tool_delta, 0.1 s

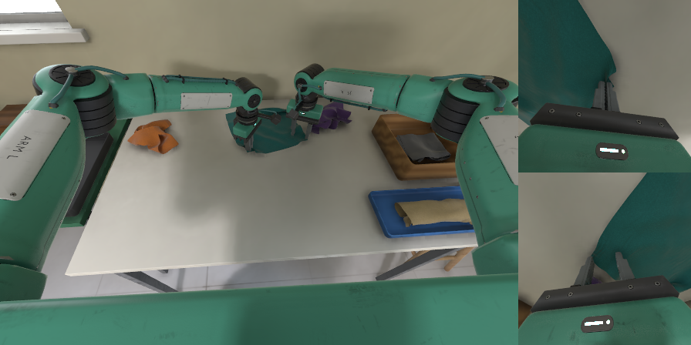R 151 549 593, 1 100 -1, -93 2 38, 42. L -36 560 537, 0 100 -1, -44 -1 -90, 3. Head -3 53. Camera 573, 0 80 60, 100 0 0

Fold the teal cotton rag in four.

R504510506500500500500 L500500506500500500502
